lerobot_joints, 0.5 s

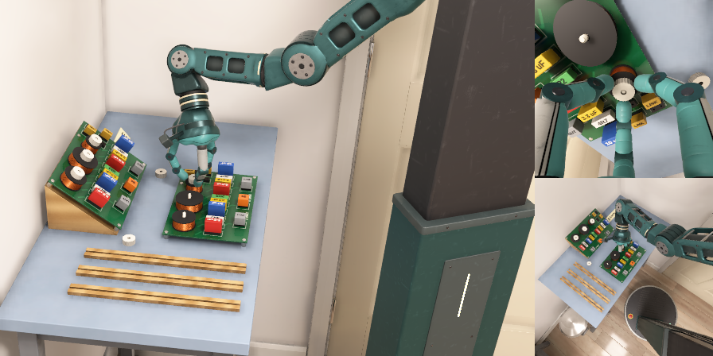R joints -50 35 49 30 -110 52, 318 366 52, 1 0 -100, 100 4 1, 27, tips 0 -22 153, 19 11 152, -19 11 153. Torso joints 822. Base. Camera -1089 795 949, 79 -33 -52, -35 -93 7
{"j1.pos": -50.3, "j2.pos": 34.7, "j3.pos": 49.4, "j4.pos": 30.2, "j5.pos": -110.1, "j6.pos": 51.8, "grip.pos": 18, "thumb_x.pos": 0.0, "thumb_y.pos": -21.5, "thumb_z.pos": 152.9, "index_x.pos": 19.1, "index_y.pos": 11.0, "index_z.pos": 152.5, "middle_x.pos": -18.8, "middle_y.pos": 10.8, "middle_z.pos": 152.7, "t1.pos": 822.4, "forward.pos": 0.0, "left.pos": 0.0, "turn_left.pos": 0.0}

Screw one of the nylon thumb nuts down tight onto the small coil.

{"j1.pos": -48.7, "j2.pos": 30.0, "j3.pos": 57.2, "j4.pos": 36.6, "j5.pos": -103.1, "j6.pos": 69.2, "grip.pos": 5, "thumb_x.pos": 0.0, "thumb_y.pos": -3.3, "thumb_z.pos": 144.3, "index_x.pos": -2.5, "index_y.pos": -1.9, "index_z.pos": 140.1, "middle_x.pos": 2.9, "middle_y.pos": -2.1, "middle_z.pos": 140.3, "t1.pos": 822.4, "forward.pos": 0.0, "left.pos": 0.0, "turn_left.pos": 0.0}
